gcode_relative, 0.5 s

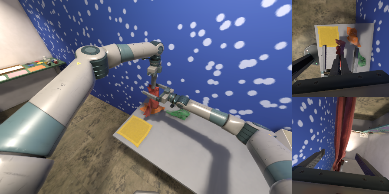R 751 4 423, 57 82 0, -82 57 0, 128. L 735 -22 448, 0 0 -100, 93 -38 0, 6. Base. Head 3 40. Camera 143 3 852, 76 4 -65, 5 -100 0

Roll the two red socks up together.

T2 G91 G1 X2.2 Y3.3 Z0.9 A0.1 B0.0 C20.3 S2.7
